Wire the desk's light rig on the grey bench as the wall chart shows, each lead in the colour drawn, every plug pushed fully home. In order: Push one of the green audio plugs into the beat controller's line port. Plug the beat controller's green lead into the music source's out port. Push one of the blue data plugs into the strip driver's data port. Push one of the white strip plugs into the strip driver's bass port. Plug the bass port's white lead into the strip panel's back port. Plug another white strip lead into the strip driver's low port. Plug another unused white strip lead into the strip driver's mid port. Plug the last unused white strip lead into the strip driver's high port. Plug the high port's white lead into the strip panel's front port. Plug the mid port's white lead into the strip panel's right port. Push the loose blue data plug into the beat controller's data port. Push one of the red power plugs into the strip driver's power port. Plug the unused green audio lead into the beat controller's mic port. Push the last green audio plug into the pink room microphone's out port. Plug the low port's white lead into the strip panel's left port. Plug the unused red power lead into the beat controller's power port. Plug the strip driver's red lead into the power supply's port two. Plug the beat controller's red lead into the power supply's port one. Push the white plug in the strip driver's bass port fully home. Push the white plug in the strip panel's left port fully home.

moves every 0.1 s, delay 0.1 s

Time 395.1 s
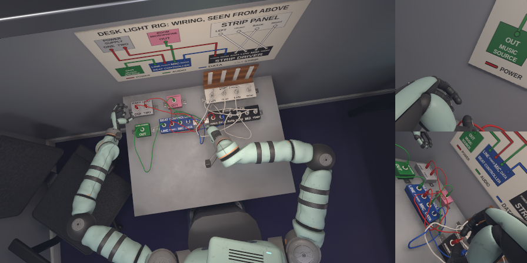C581 R516743282500600500462499592011t514522590i515556592m506536562e601698256 L426753312572540557563500422014t515479590i514442591m505463558e401713198

R552497498499507499500 L507477472490510514500
R552498498499507499500 L507481472491511514500e502471486
R552499498500506500500 L508484473491511515500e502477488
R553500498500507500500 L509486474492511515500e501484488
R553501499499507499500 L510489474493511516500e500489488
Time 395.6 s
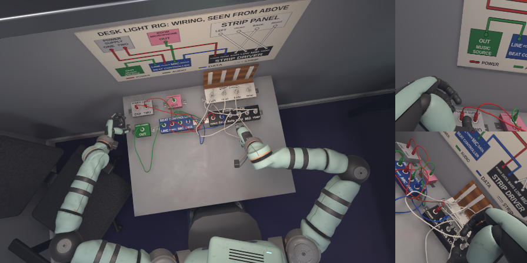C581 R544743281499600500473500596011t514522590i515556592m506536562e625697246 L428742296567565536548499412014t515479590i514442591m505464562e401694189

R550503499499507499500 L510492474493511516500
R539504499500507499500 L509494475493510516500
R526505500500505499500 L509495476494510516500
R512504500 L509496477495511516500
R503500499500501500500 L509498477495511516500
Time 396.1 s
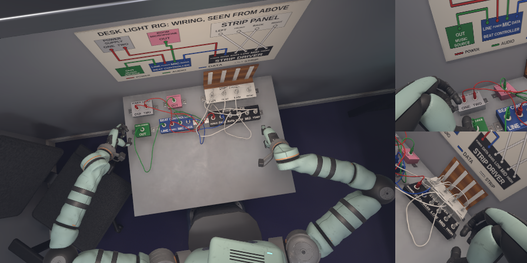C581 R567745281500600500484500599011t514522590i515556592m506536562e641697232 L432740282550585517532500405014t515479590i514442591m505464562e400690181

L509499477495510516500
L509500477496510516500
R501499499 L509501478497511516500
L509502479498510516500
L508504481498510516500
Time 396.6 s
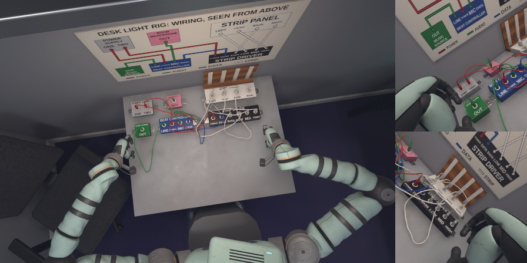C581 R568745281500600500485500599011t514522590i515556592m506536562e642697232 L436741269524597503513500401014t515479590i514442591m505464562e400689176

L508506483499510515500
L506506487499507512500
L504506492499504507500
L502503496500502503500
L501500498500501501500
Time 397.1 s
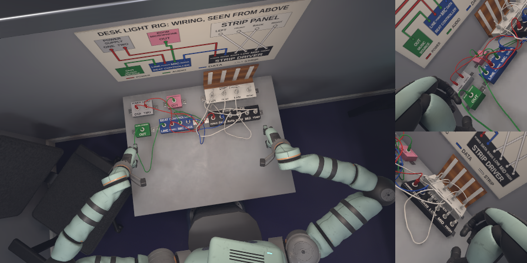C581 R568745281500600500485500599011t514522590i515556592m506536562e642697232 L438745261500600500499500400014t515479590i514442591m505464562e399690175

hold
hold
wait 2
R499499499 L499500499
hold
hold
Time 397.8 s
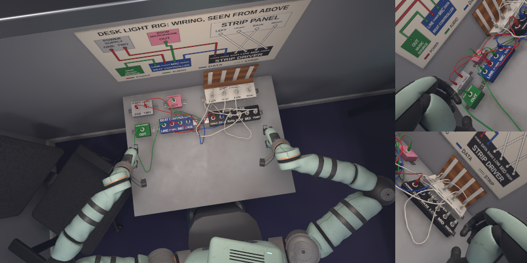C581 R567746281500600500485500599011t514522590i515556592m506536562e642697232 L438745261499600500498500400014t515479590i514442591m505464562e399690175

hold
R495496507499500503500t500499500i499501500
R489495516499500507500
R482498526499500511500i500501500
R476501535499500513500
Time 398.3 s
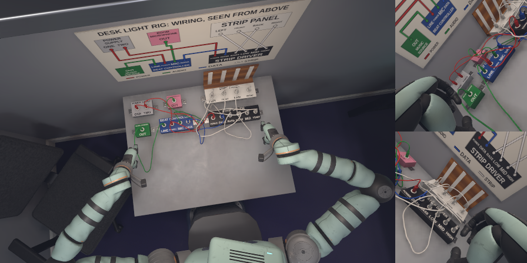C581 R564745286493600498485501599012t514522590i514557592m506536562e640698234 L438745261500600500498500400014t515479590i514442591m505464562e399690174

R474504539499500514500
R474507538499500514500
R473509537499500514500
R475510536499501514500e477519519
R482510527500501512500
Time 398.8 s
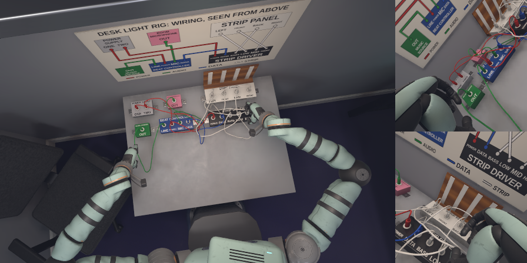C581 R548749307468595494485502599013t514521590i515557592m506536562e630707245 L438745261499600500498500400014t515479590i514442591m505464562e399690174

R489508515500500509500
R496505506
hold
hold
hold
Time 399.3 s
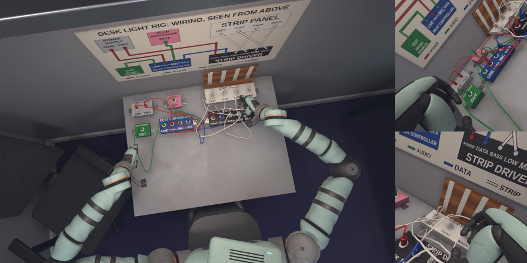C581 R544752314459591493485501599013t514521590i515557592m506536562e626713248 L438745261500600500498500400014t515479590i514442591m505464562e399690174

R496508493501500501500
R492518487
R490521489
R490522494
R491522498
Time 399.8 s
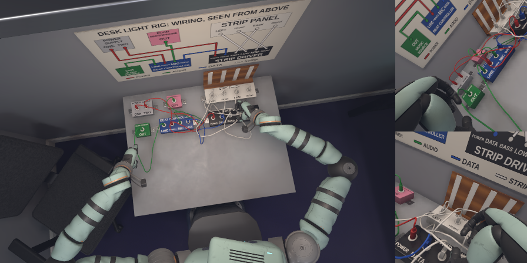C581 R540760310458591494485500599013t514521590i515557592m506536562e626716249 L438745261500600500498500400014t515479590i514442591m505464562e399689174

R493521501
R495518504
R495517505
R497515505
R498513503
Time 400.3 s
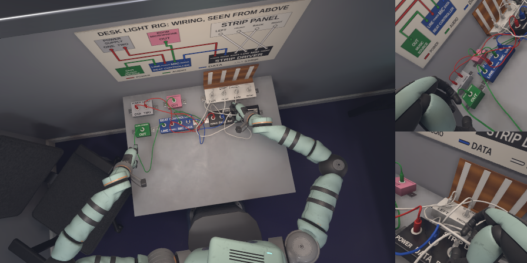C581 R536772312458591493485500599013t514521590i515557592m506536562e621723251 L438745261500600500498500400014t515479590i514442591m505464562e399689174

R499511500
R500508500
hold
hold
hold
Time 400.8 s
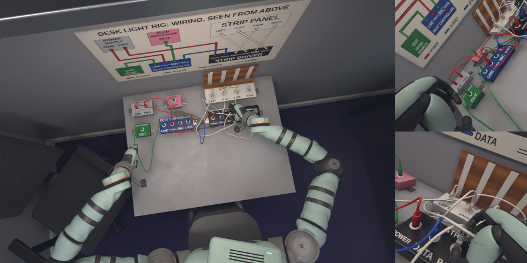C581 R536776313458591494485500599013t514521590i515557592m506536562e620727251 L438745261500600500498500400014t515479590i514442591m505464562e399690174

R501499498
Rt500505500i500495500
hold
Ri500495500
Ri501495500
Ri501495500
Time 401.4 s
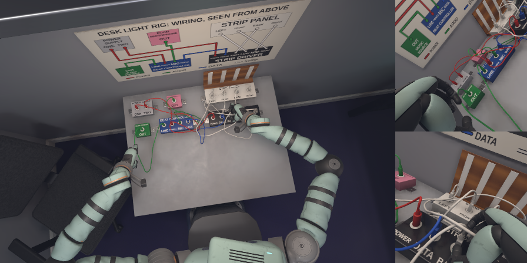C581 R536776313458591494485500599006t514526590i515552592m506536562e620727251 L438745261500600500498500400014t515479590i514442591m505464562e399689174

Rt500501500i500499500
Rt500500499i500497499
Rt501505497i501493496m500500499
Rt501509495i502489494m500500497
Rt501511495i502489494
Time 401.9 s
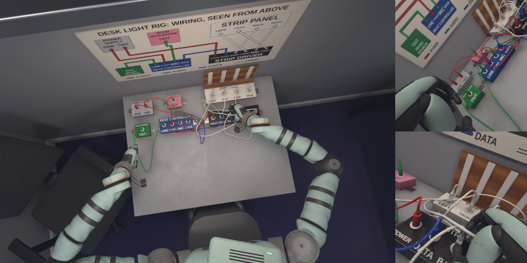C581 R536776313458591494485500599004t514526590i515549591m506536561e620727251 L438745261500600500498500400014t515479590i514442591m505464562e399689174

Rm500500497
Rm500500497
hold
Ri502489494m500500497
hold
Rt502516492i503484490m500500498
Rt503521487i505480485m500501498
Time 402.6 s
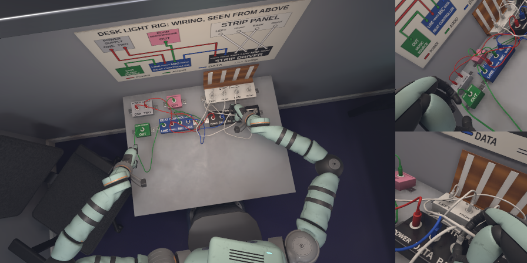C581 R536776313458591494485500599003t514527590i515549592m506536555e620727251 L438745261500600500498500400014t515479590i514442591m505464562e399690174

Rt503522487i505479485
R500500498
Ri505479484m500501499
R500502498t504522486i505478484
hold
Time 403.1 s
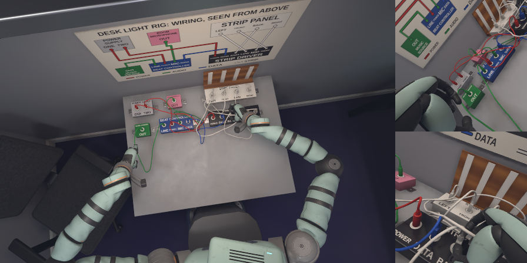C581 R536776313458591494485500599004t514527590i515549592m506538553e620727251 L438745261500600500498500400014t515479590i514442591m505464562e399689174

R501503498
R500504498
R500505498
R500506498
hold
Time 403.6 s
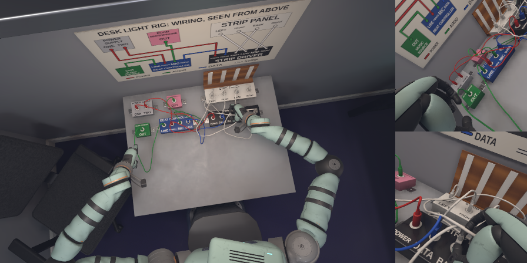C581 R536777313458590494485499599004t515527590i515549592m506538553e620727251 L438745261500600500498500400014t515479590i514442591m505464562e399689175

R500507498
hold
hold
R500502498t502520488i504480486m500499501
R500499499t501511495i502490493m500499504
R500498499t499499499i499503498m500499508
